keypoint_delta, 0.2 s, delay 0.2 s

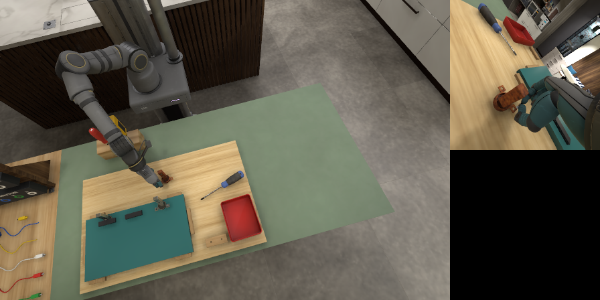R -344 863 269, 0 100 0, 61 0 -79, 0, tips 15 29 90, 16 46 92, 5 36 57. Base. Camera 1774, -7 90 42, 100 8 0

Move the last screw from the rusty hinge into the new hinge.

R500490500t500502499i500498499m500500500 B500500500
